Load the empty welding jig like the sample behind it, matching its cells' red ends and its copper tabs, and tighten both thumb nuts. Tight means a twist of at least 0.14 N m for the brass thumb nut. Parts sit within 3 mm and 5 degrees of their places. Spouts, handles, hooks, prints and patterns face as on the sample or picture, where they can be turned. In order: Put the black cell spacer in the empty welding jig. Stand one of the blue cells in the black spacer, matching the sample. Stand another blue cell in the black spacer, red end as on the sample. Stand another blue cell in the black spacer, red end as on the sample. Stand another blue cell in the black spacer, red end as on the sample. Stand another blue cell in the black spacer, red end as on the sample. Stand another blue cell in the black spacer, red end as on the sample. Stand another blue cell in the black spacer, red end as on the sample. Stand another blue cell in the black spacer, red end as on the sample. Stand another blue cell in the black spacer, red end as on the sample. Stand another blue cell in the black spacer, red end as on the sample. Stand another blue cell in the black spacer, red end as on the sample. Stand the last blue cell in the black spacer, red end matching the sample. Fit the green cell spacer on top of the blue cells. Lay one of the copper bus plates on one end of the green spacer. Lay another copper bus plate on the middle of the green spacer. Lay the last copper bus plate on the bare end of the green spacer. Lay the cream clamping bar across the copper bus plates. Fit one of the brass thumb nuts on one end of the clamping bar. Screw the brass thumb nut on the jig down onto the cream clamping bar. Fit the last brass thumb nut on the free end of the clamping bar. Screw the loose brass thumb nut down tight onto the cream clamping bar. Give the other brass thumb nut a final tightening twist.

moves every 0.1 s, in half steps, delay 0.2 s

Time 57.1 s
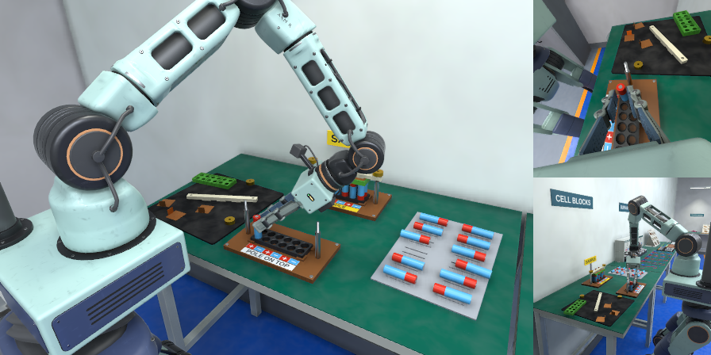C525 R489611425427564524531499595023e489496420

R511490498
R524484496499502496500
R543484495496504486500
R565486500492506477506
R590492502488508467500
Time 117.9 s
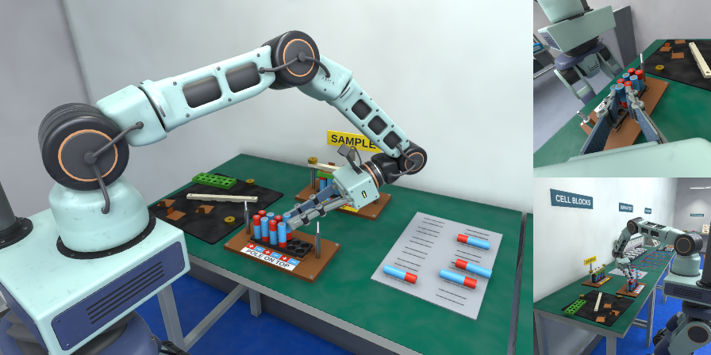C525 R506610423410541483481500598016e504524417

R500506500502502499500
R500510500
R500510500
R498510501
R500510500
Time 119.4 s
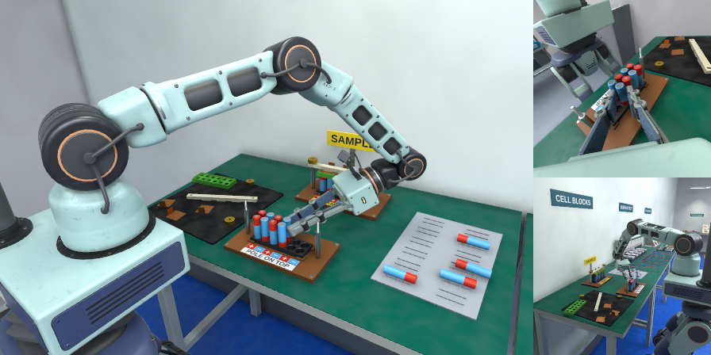C525 R506613423410542484482499598023e505526417

R519462504503488483500
R531454503506476479506
R550452503508460476500
R565458504509448477500
R574468503508444483500
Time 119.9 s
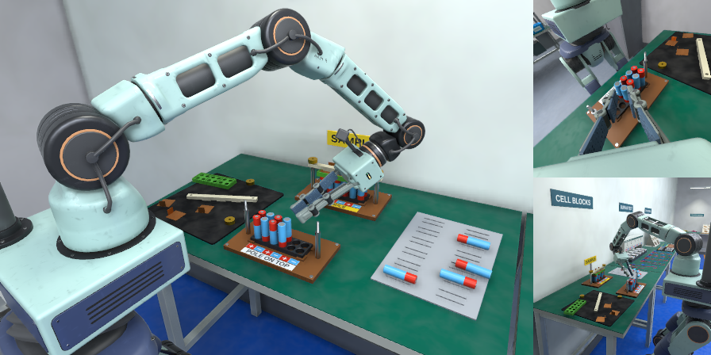C525 R512604423420555474468498595026e501515418

R580482501507442488500
R585492501507440493500
R590502498506438494500
R590508498504438495500
R592514496503438498500
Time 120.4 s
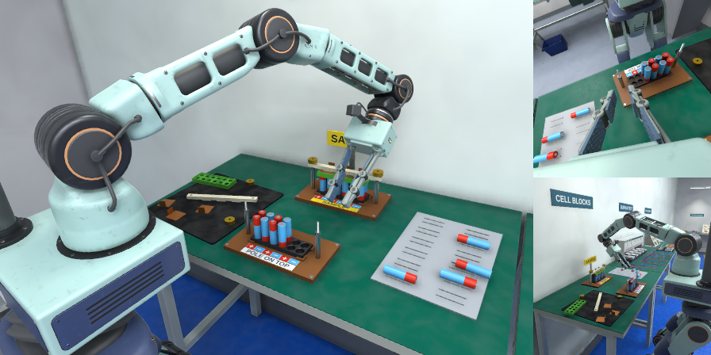C525 R534597424451567444424498565029e496515425

R593518495502438499500
R592522494500438500500
R590524495499438498500
R589528493499438498500
R591528492499438498500
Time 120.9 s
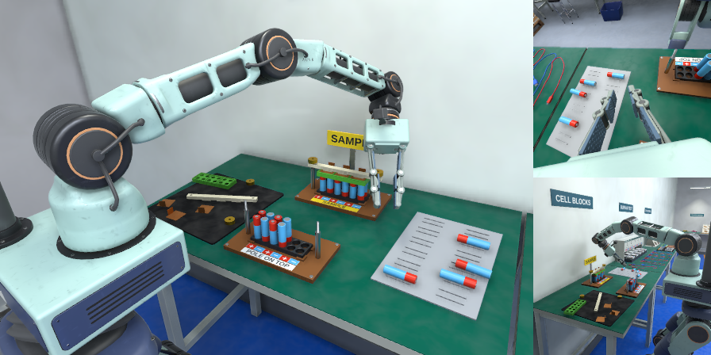C525 R559601423490569428401499513029e496524429

R588530491499438498500
R585532491499436498500
R584532489499436498500
R580532490501436497500
R565530490502440499500
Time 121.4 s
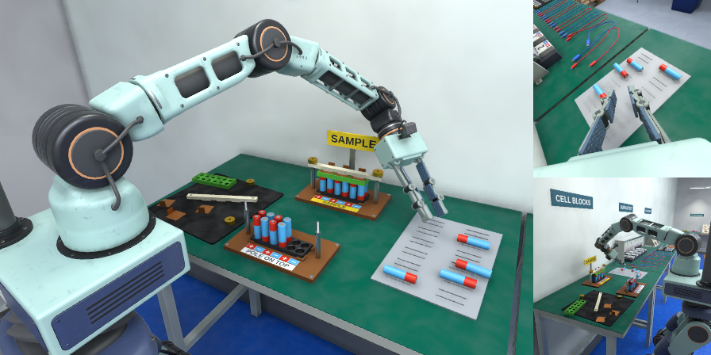C525 R583609421532568434410499456029e493520430

R545528492500452500500
R526524492500468500500
R511520495502482499500
R503512498502492499500
R499506498
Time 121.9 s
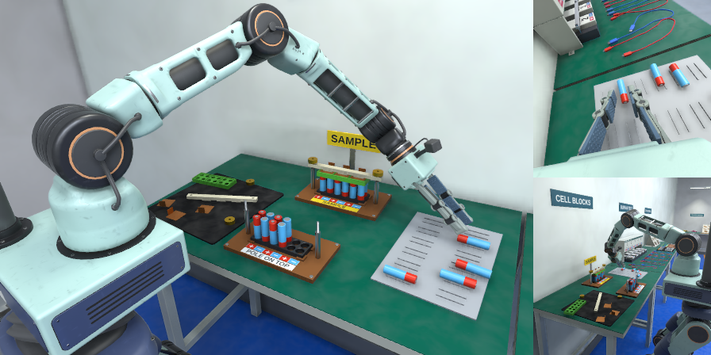C525 R596616419557567453437499422029e492514429

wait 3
R500500500
hold
hold
R500508500
R500518500500498500500
R500520500
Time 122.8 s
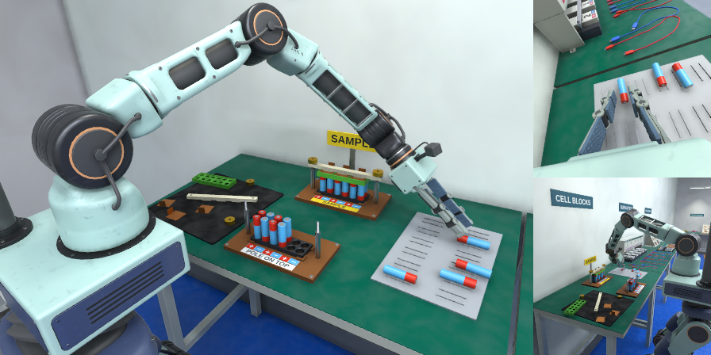C525 R596617419558567455438500421029e491513429

R500518500
R501512502
R500508500
hold
hold
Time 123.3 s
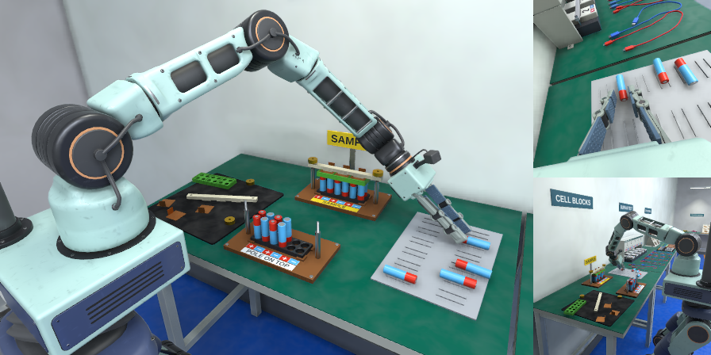C525 R596621419559567455439500421029e492516430

R500500500500500500471
hold
hold
hold
hold
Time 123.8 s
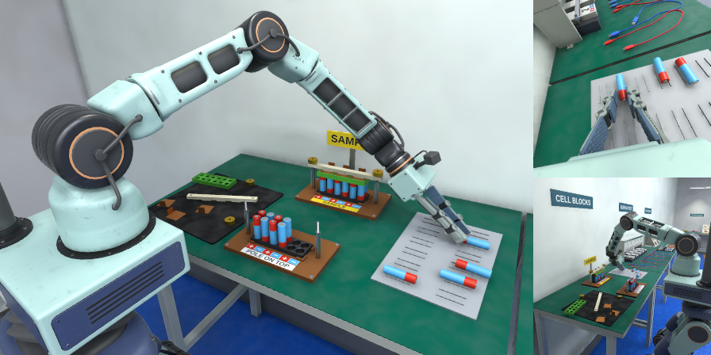C525 R596622419559567455439500421017e492517430

hold
hold
hold
R500490500501500502500
R496476501503500505500
R484460498509502511500
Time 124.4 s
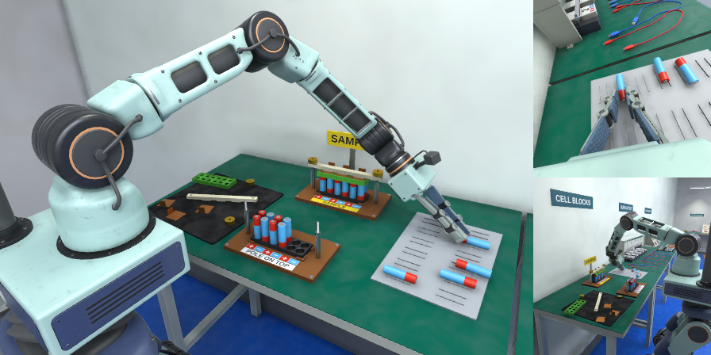C525 R596622419559567455439500421016e492517430

R469450497515504519500
R445442496522506529500
R420436496529508536500
R404438497533508538500
R397444497534508540500
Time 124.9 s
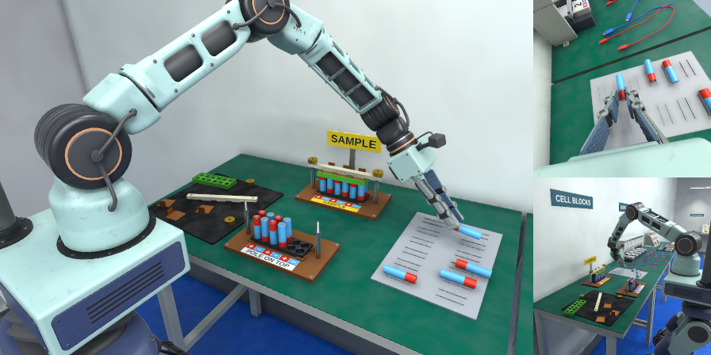C525 R589611418548579462437500422016e492500420

R394452496535508542500
R390456494535508542500
R389464492534508540500
R387470494536508539500
R385478493538508539500e479470425
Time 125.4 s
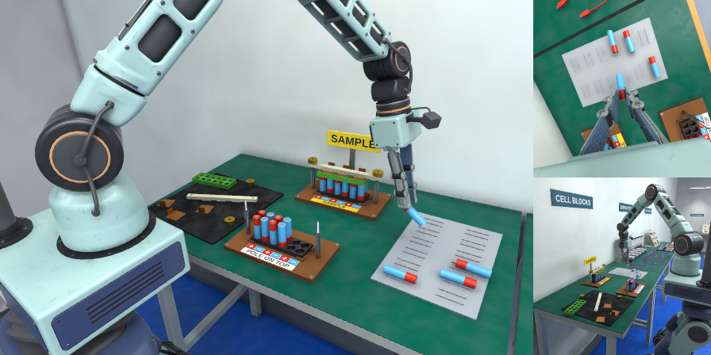C525 R562596417514598488432501427016e487477393

R385486493538506539500
R387498494538506539500
R392510493540508538500
R396530492541508540500
R406548496539508537500
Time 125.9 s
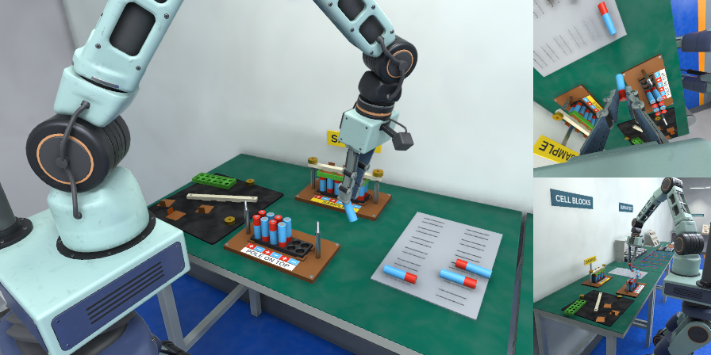C525 R531591415481596522427501432016e482469373

R433556501532506527500
R456556503521504517500
R479540502511502509500
R492524503
R498512501
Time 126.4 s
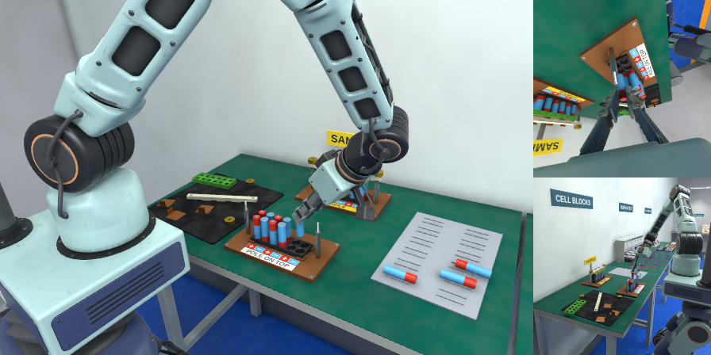C525 R510603415459576551423501437016e491479356

hold
R500500500
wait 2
R500502500
R498504501
R498508501499500503500
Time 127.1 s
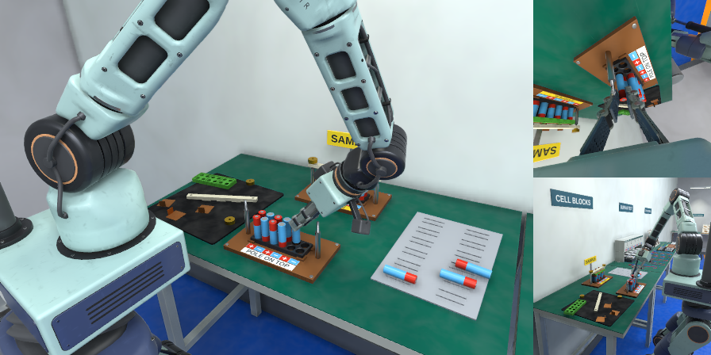C525 R509606415459575552422501437016e494482355

R500510500
R502512499500500500500
R500512500
R500508500
hold
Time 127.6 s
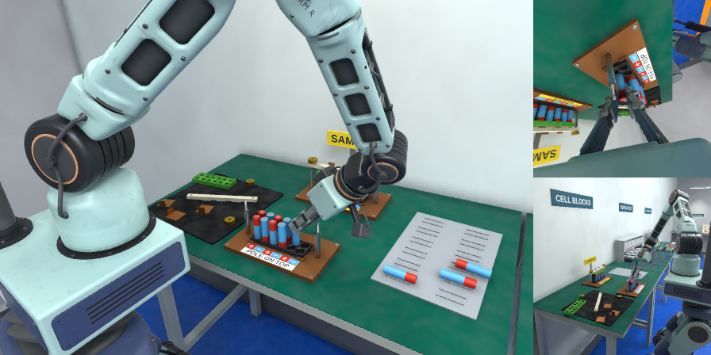C525 R509608415458574552422500437016e495484355

hold
R500502500500500500510
R500502500500500500506
hold
hold
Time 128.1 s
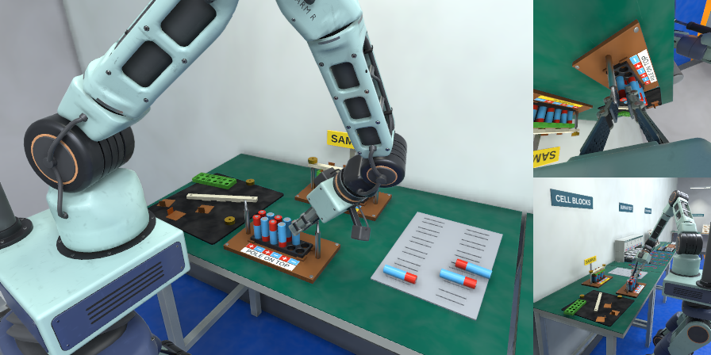C525 R509609415458574552422500437018e496484354

R502494499
R504486495499500498500
R507470488495500496500
R509454484490498492500
R518446476480496485506
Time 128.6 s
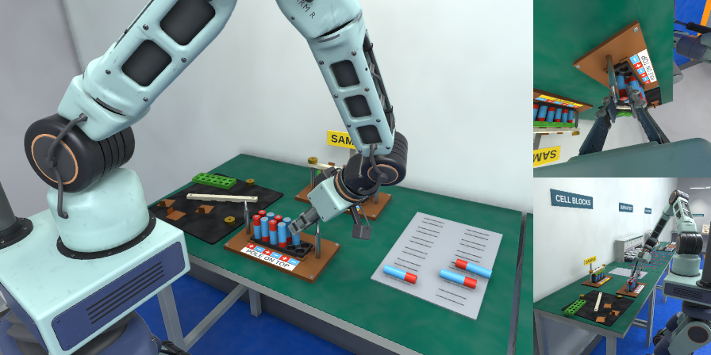C525 R510607414459575552422500437023e493481355

R534444465469496475500
R551454461462494468500
R565472461459492465500
R579492467459494465500
R591506470459494465500
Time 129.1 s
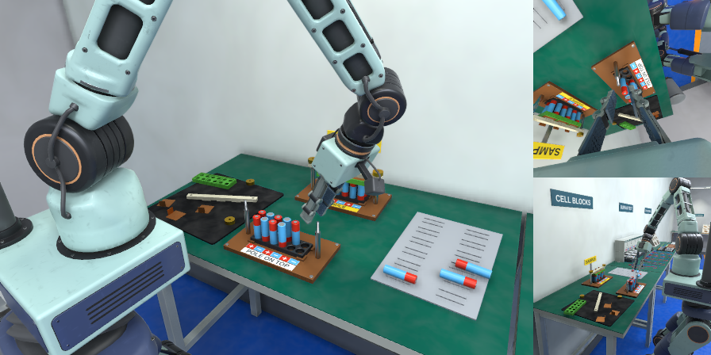C525 R517595407473591532424500434029e479467364

R600516476462494465500
R601522483465494466500
R607528484466494467500
R606532486469494468500
R606536489469494468500
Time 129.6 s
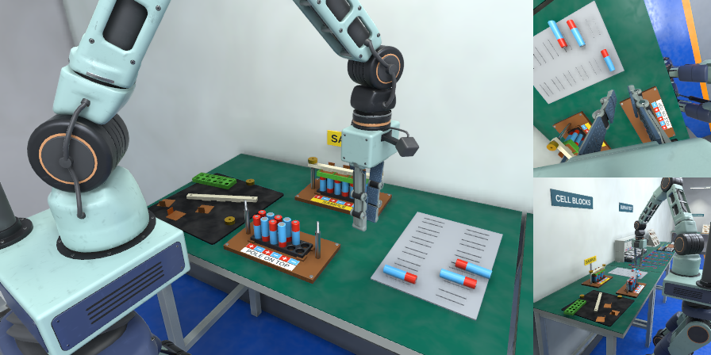C525 R542596399504600497429500430029e478467379

R608540493469494468500
R609544494471496467500
R608546495472496468500
R592544501474494472500
R569544502479494476500
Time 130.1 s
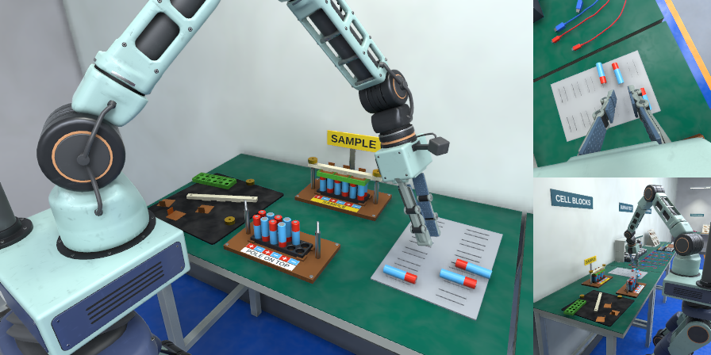C525 R574607396534589469432500427029e490485405

R543536503486496483500
R520526501493498490500
R506520498497500495500
hold
hold
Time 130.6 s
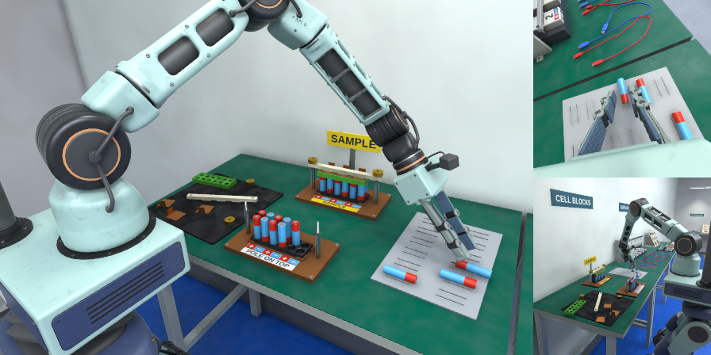C525 R587616397547578459434500425029e493498417

hold
hold
hold
R500510500
R500518500
R500520500
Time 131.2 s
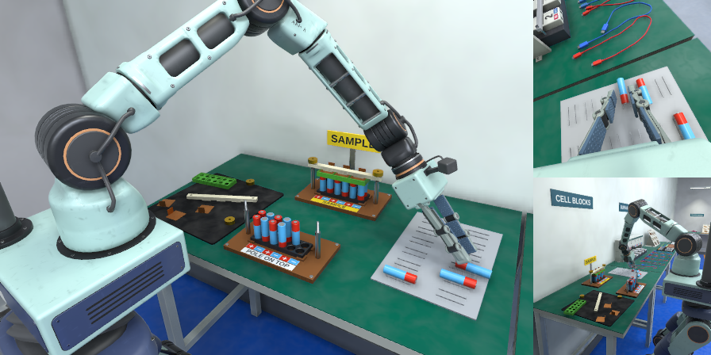C525 R587617396548577458434500425029e493499419

R500518500
R500512500
R500508500
hold
hold
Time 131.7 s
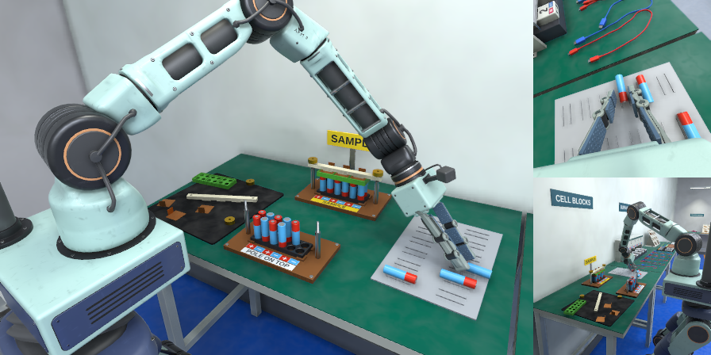C525 R587621396548577458434500425029e494503420

R500500500500500500471
hold
hold
hold
hold
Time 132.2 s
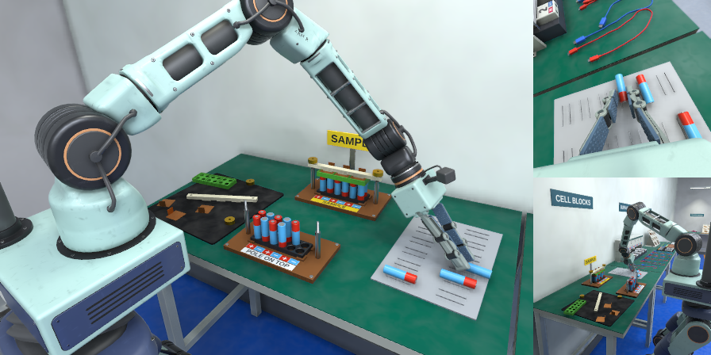C525 R587622396548577458434500425017e494503420

hold
hold
hold
R497490499501500502500
R494478499502500503500
R482464498507504507500
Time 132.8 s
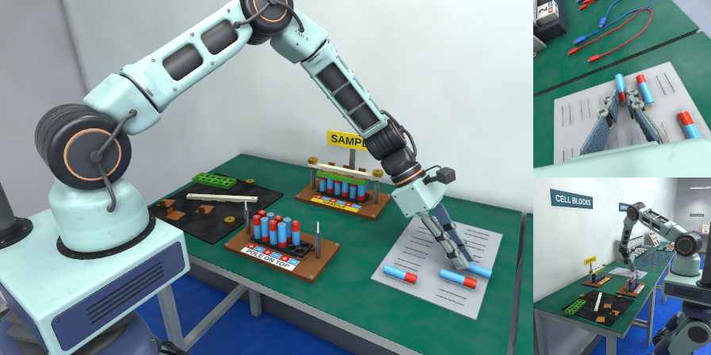C525 R587622396548577458434500425016e494503420

R466456499513508513500
R441446501518512519500
R419440501524514525500
R407438502528516527500
R405438501529516526500
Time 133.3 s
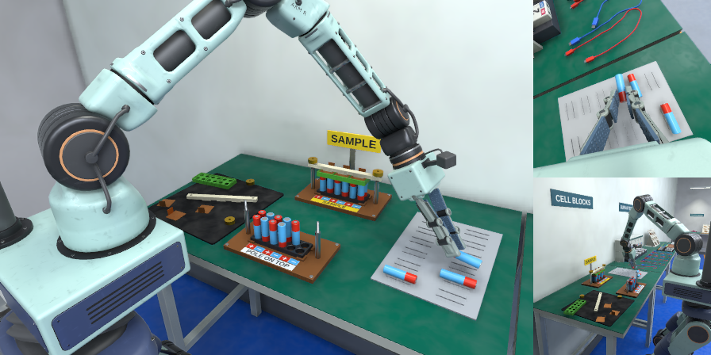C525 R577610397536586464429501429016e490485405

R404442504529516526500
R403444507531516528500
R403446507532518527500
R403448507534518525500
R401452511537518526500
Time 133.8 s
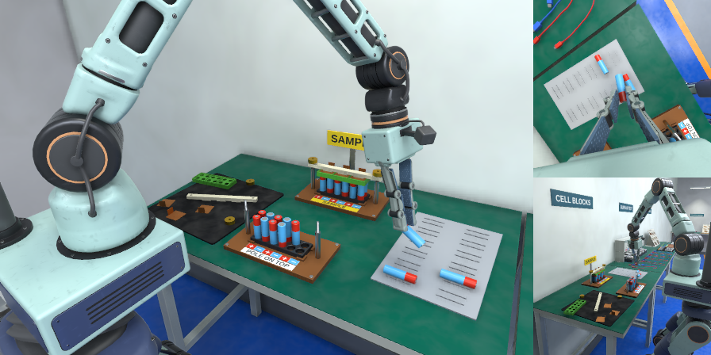C525 R554595397514598484420501440016e481470387

R404456511538518525500
R406464515541518525500
R407472516544520523500
R414486519546520522500
R420502520548520521500
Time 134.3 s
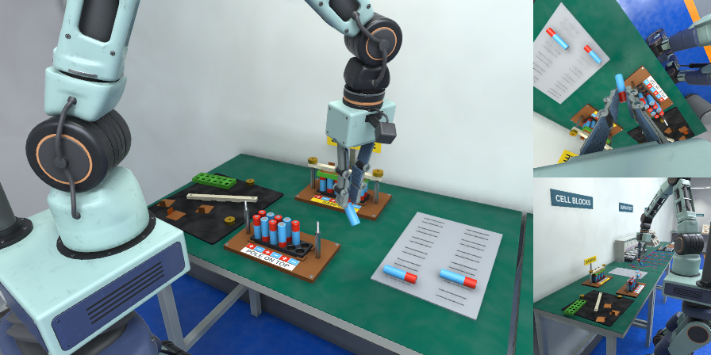C525 R527582400492598517411501454016e466459371

R433528523549522520500e522514461
R443554523550522517500
R460580522544518512500
R476594518534514508500
R488586515521510506500
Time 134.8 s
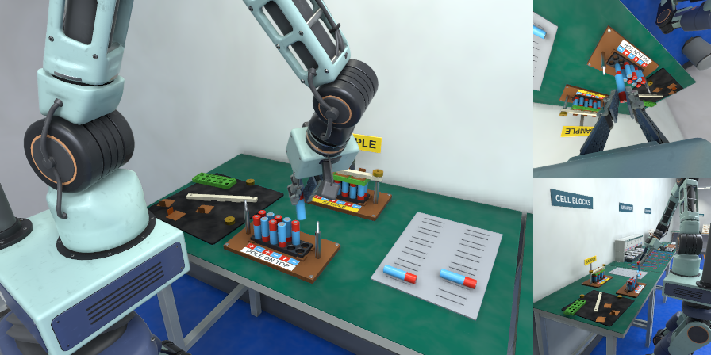C525 R507586405484578560404500473016e467461360

R493570512511506502500
R496544505
R499524503500502500500
R501508502
R498502501
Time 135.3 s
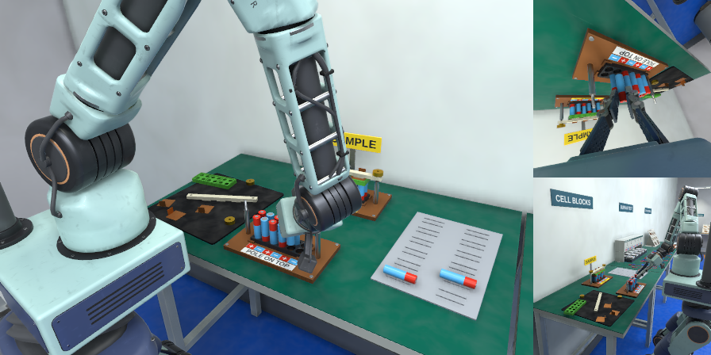C525 R504607409486564575402500481016e487479345

hold
hold
hold
R500502500
R500506500
R500508500
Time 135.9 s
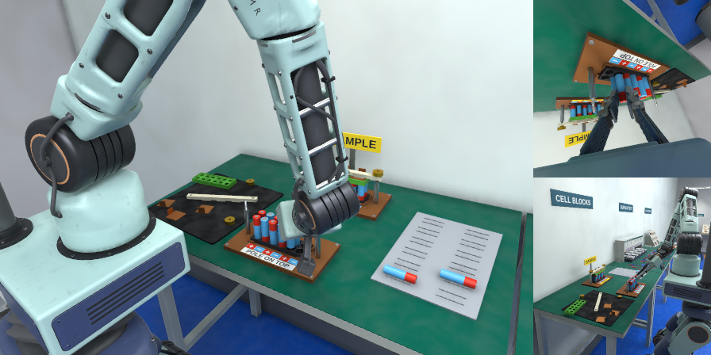C525 R504608409486564575402500482016e488479344

R500510500
R500512500
R500512500
R500508500
hold
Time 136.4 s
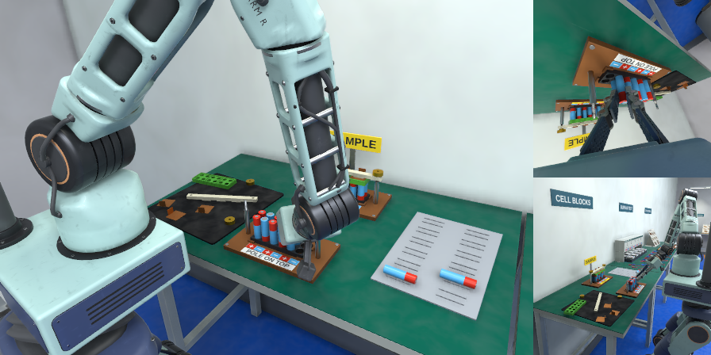C525 R504610409486564575402500482016e489481343

hold
R500502500500500500510
R500502500500500500506
hold
hold
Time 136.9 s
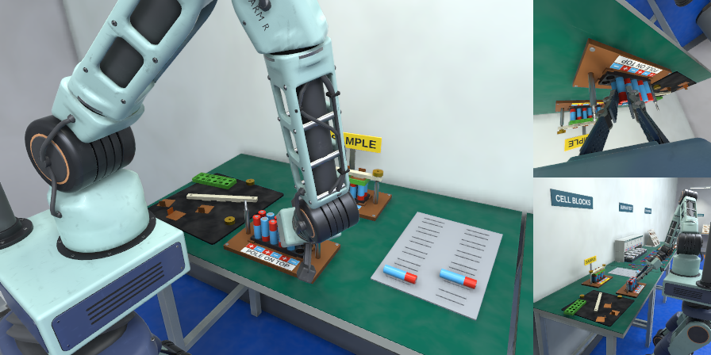C525 R504611409486564575402500482023e490482343

hold
hold
R501494497
R501486494
R501470487494496499500
R499454481489494498500
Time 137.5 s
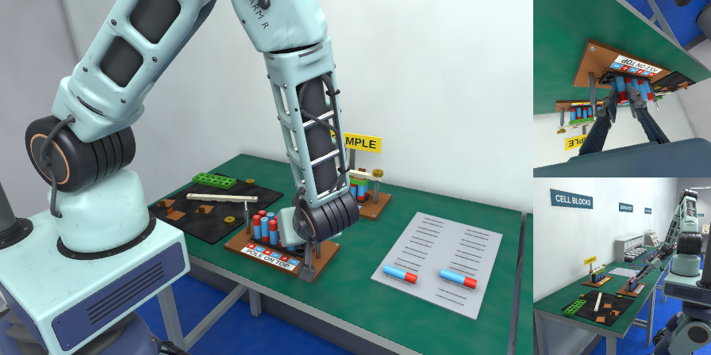C525 R504610409486564575402500482023e490482343

R502446474477488494506
R505444465463478491500
R516452463455472487500
R530472466453470483500
R548492468451470480500
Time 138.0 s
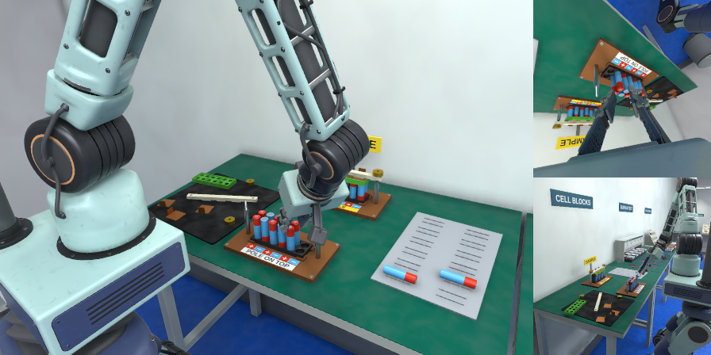C525 R505597402482580557405501469029e476467356

R562506473451470477500
R570518479454470475500
R580528483455472472500
R587534490458472470500
R590538495463474470500
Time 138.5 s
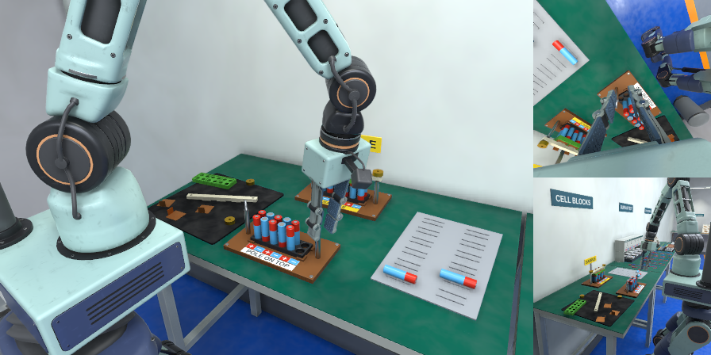C525 R520598394491599513417500444029e469461372

R594544497464474468500
R595548501468474466500
R585548505472476468500
R564544505479482476500
R538536503486488483500
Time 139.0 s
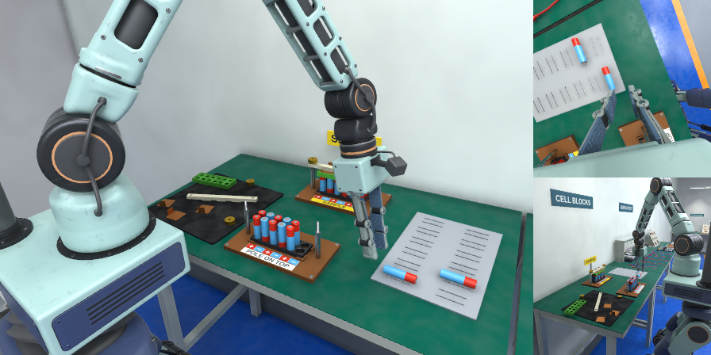C525 R544609393520596482433500426029e478469392

R517528501492494488500
R504518499
hold
hold
hold
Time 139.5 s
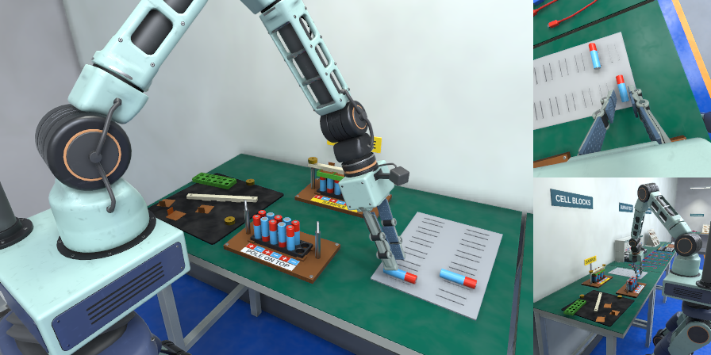C525 R551616394532592476439500421029e481479409

hold
hold
R500510500
R500520500
R500520500
R500516500
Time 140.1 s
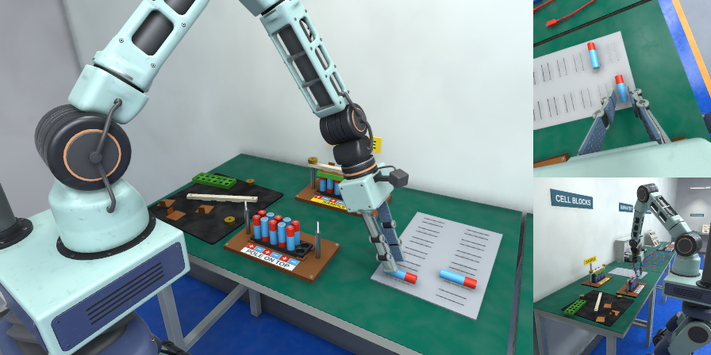C525 R551618394532592476439500421029e481479410

R500512500
R501508502
hold
hold
R500500500500500500471
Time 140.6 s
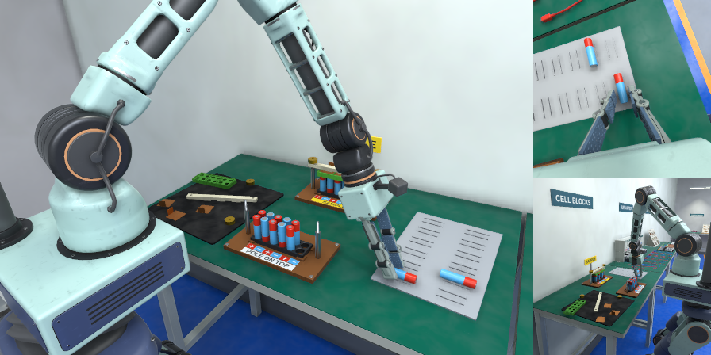C525 R551621394532592476439500421029e483482412

hold
hold
hold
hold
hold
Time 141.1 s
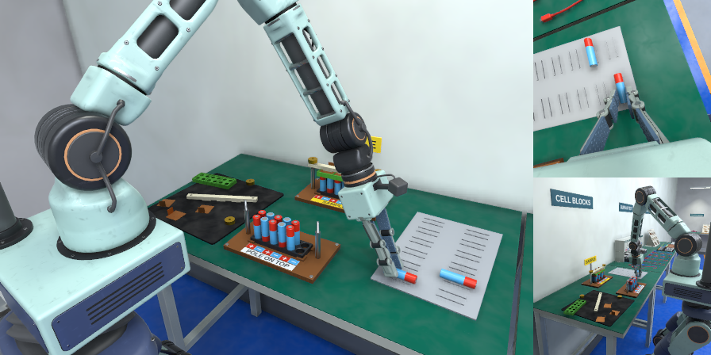C525 R551621394532592476439500421017e483482412

hold
hold
R497488499
R492476498501500502500
R476464497506500508500
R459456496511502517500e487448422
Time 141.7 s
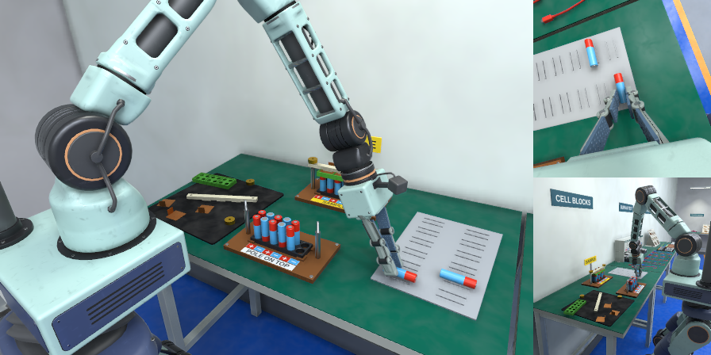C525 R551620394532592476439500421016e482482411

R441442498522506526500e483440391
R427432503528508534500e475440370
R425426507534508540500e475454372
R427428510539508544500e479472396
R432432517541508547500
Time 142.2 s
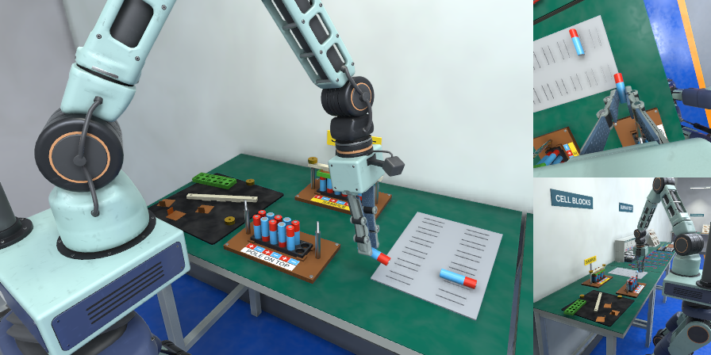C525 R537605394511599491435500424016e477468389

R437436521543508546500
R443444523546508546500
R450452526546508546500
R458464528547510545500
R465478531547510545500
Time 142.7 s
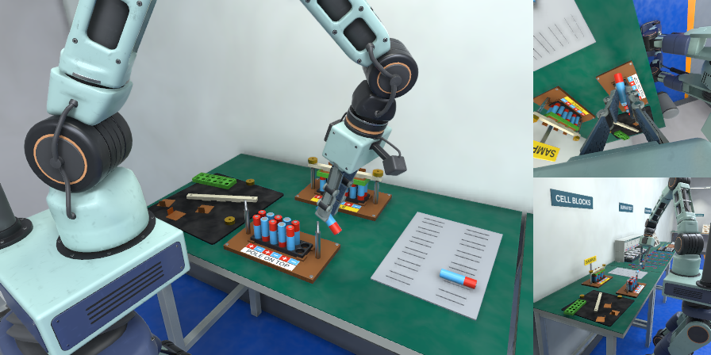C525 R519587398471591529430500429016e474464368

R476502533549510544500
R487528535547510541500
R499566534539508534500
R507598532530506523500
R508600523518504512500
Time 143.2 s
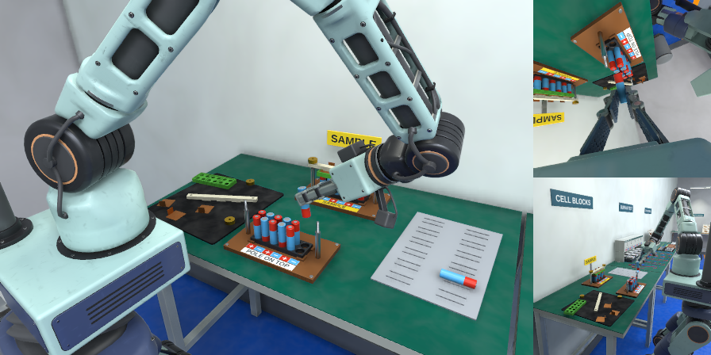C525 R513588407445553565424500435016e492480354

R503578512505502504500
R498552508
R498528504499502498500
R500512500
hold
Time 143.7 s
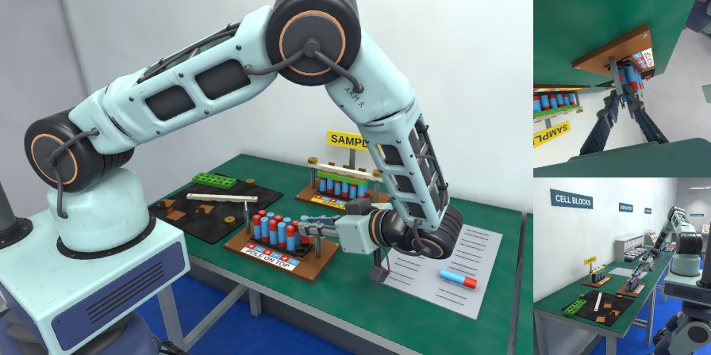C525 R514608412442540571422500437016e508506349

hold
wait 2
R500502500
R500506500
R500508500
R500510500
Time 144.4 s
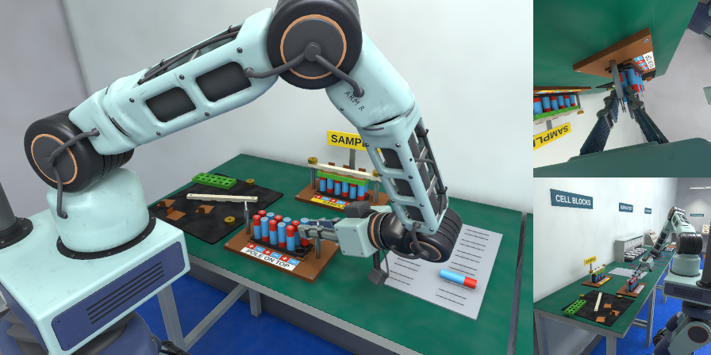C525 R514609412443540571422501437016e508507348

R500512500
R500512500
R500510500
hold
hold
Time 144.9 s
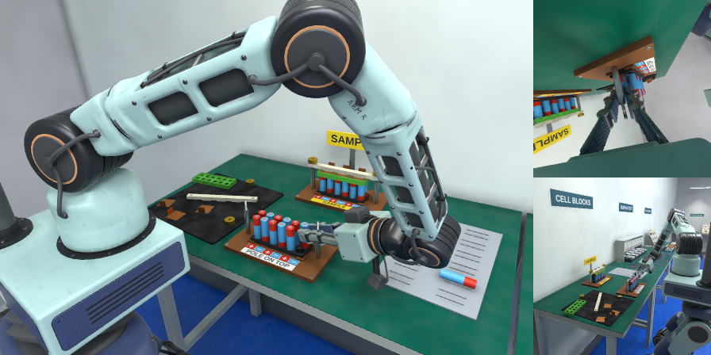C525 R514612412443540571422501437016e509509348

R500500500
hold
hold
hold
R500500500500500500510
R500502500500500500506
